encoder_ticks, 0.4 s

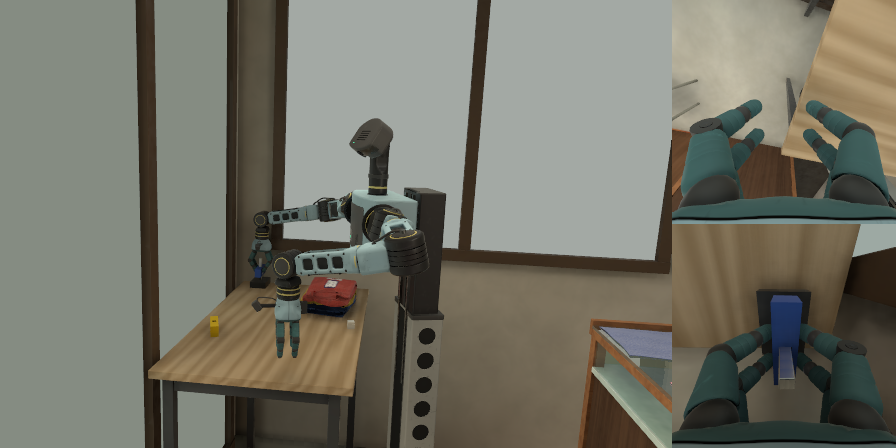R joints 35 78 -42 63 83 -78 -6, 412 -626 878, 2 -2 -100, 97 -22 3, 19, tips 18 -16 130, 19 19 131, -19 18 131, -19 -17 130. L joints 103 90 -117 125 -98 78 -54, 358 356 917, 1 0 -100, 0 -100 0, 45, tips 18 30 131, 19 -31 131, -19 -31 131, -19 31 131. Torso joints 721. Base. Camera 448 1626 1450, -16 -97 -16, -99 15 4
2446,2931,1567,2766,2995,1162,1985,19,18,-16,130,19,19,131,-19,18,131,-19,-17,130,3225,3070,712,3473,928,2938,1437,45,18,30,131,19,-31,131,-19,-31,131,-19,31,131,721,0,0,2048

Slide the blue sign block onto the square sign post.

2437,2919,1563,2755,2992,1179,1983,4,18,6,120,19,-18,108,-19,-20,107,-19,18,109,3225,3070,712,3473,928,2938,1436,45,18,30,131,19,-31,131,-19,-31,131,-19,31,131,721,0,0,2048
